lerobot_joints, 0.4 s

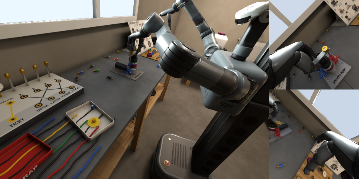R joints 48 102 -7 94 -82 92 -165, 479 -359 294, 0 0 -100, 100 0 0, 96, tips 17 -13 122, 29 106 123, 6 107 125, -18 107 121. L joints 101 52 -74 109 75 -68 60, 580 -50 175, 6 -3 -100, -90 43 -7, 24, tips 19 -28 124, 25 -68 124, 6 -68 125, -13 -40 67. Torso joints 499. Base. Camera 364 736 442, 18 -80 -57, -94 -31 13
{"right_j1.pos": 47.8, "right_j2.pos": 101.7, "right_j3.pos": -7.0, "right_j4.pos": 93.7, "right_j5.pos": -81.5, "right_j6.pos": 91.9, "right_j7.pos": -164.6, "right_grip.pos": 100, "right_thumb_x.pos": 16.8, "right_thumb_y.pos": -12.7, "right_thumb_z.pos": 121.9, "right_index_x.pos": 29.1, "right_index_y.pos": 106.0, "right_index_z.pos": 123.5, "right_middle_x.pos": 5.6, "right_middle_y.pos": 107.0, "right_middle_z.pos": 124.6, "right_ring_x.pos": -18.0, "right_ring_y.pos": 106.8, "right_ring_z.pos": 121.1, "left_j1.pos": 100.6, "left_j2.pos": 52.3, "left_j3.pos": -73.5, "left_j4.pos": 109.4, "left_j5.pos": 75.3, "left_j6.pos": -67.5, "left_j7.pos": 59.8, "left_grip.pos": 25, "left_thumb_x.pos": 18.8, "left_thumb_y.pos": -27.8, "left_thumb_z.pos": 123.5, "left_index_x.pos": 25.4, "left_index_y.pos": -67.7, "left_index_z.pos": 124.3, "left_middle_x.pos": 5.6, "left_middle_y.pos": -68.0, "left_middle_z.pos": 124.6, "left_ring_x.pos": -13.1, "left_ring_y.pos": -40.1, "left_ring_z.pos": 66.8, "t1.pos": 498.8, "forward.pos": 0.0, "left.pos": 0.0, "turn_left.pos": 0.0}

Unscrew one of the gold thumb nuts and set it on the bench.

{"right_j1.pos": 48.7, "right_j2.pos": 101.3, "right_j3.pos": -7.4, "right_j4.pos": 93.9, "right_j5.pos": -81.9, "right_j6.pos": 92.2, "right_j7.pos": -164.1, "right_grip.pos": 100, "right_thumb_x.pos": 16.8, "right_thumb_y.pos": -12.7, "right_thumb_z.pos": 121.9, "right_index_x.pos": 29.1, "right_index_y.pos": 105.9, "right_index_z.pos": 123.5, "right_middle_x.pos": 5.6, "right_middle_y.pos": 107.0, "right_middle_z.pos": 124.6, "right_ring_x.pos": -18.0, "right_ring_y.pos": 106.8, "right_ring_z.pos": 121.1, "left_j1.pos": 98.9, "left_j2.pos": 56.1, "left_j3.pos": -72.5, "left_j4.pos": 110.4, "left_j5.pos": 76.7, "left_j6.pos": -67.1, "left_j7.pos": 56.4, "left_grip.pos": 27, "left_thumb_x.pos": 17.7, "left_thumb_y.pos": -26.2, "left_thumb_z.pos": 123.3, "left_index_x.pos": 25.4, "left_index_y.pos": -67.6, "left_index_z.pos": 124.3, "left_middle_x.pos": 5.6, "left_middle_y.pos": -67.3, "left_middle_z.pos": 124.1, "left_ring_x.pos": -13.2, "left_ring_y.pos": -40.4, "left_ring_z.pos": 66.0, "t1.pos": 498.9, "forward.pos": 0.0, "left.pos": 0.0, "turn_left.pos": 0.0}
